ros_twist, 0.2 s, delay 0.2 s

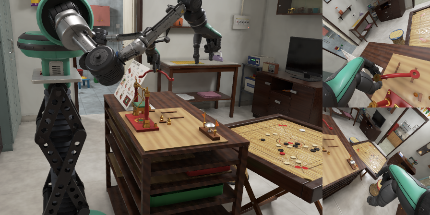R 467 -413 431, 7 3 -100, 91 41 8, 44, tips 15 6 124, 15 87 126, 6 44 74, -10 40 66, -22 39 60. L 506 208 286, 1 -4 -100, -58 -82 3, 17, tips 15 -29 124, 24 -60 125, 6 -61 125, -10 -43 56, -22 -42 51. Base. Camera -61 -1365 563, 35 89 -29, 94 -35 3

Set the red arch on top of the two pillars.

right_twist: {linear: {x: 0.000, y: 0.000, z: 0.000}, angular: {x: 0.00, y: 0.00, z: 0.00}}
right_gripper: {position: 0.045}
right_thumb: {thumb_x: 0.000, thumb_y: 0.000, thumb_z: 0.000}
right_index: {index_x: 0.000, index_y: 0.000, index_z: 0.000}
right_middle: {middle_x: 0.000, middle_y: 0.000, middle_z: 0.000}
right_ring: {ring_x: 0.000, ring_y: 0.000, ring_z: 0.000}
right_little: {little_x: 0.000, little_y: 0.000, little_z: 0.000}
left_twist: {linear: {x: -0.078, y: -0.078, z: 0.057}, angular: {x: 0.01, y: -0.04, z: -0.65}}
left_gripper: {position: 0.002}
left_thumb: {thumb_x: 0.000, thumb_y: 0.000, thumb_z: 0.000}
left_index: {index_x: 0.000, index_y: 0.000, index_z: 0.000}
left_middle: {middle_x: -0.004, middle_y: 0.005, middle_z: -0.004}
left_ring: {ring_x: 0.000, ring_y: 0.000, ring_z: 0.000}
left_little: {little_x: 0.000, little_y: 0.000, little_z: 0.000}
cmd_vel: {linear: {x: 0.000, y: 0.000}, angular: {z: 0.00}}
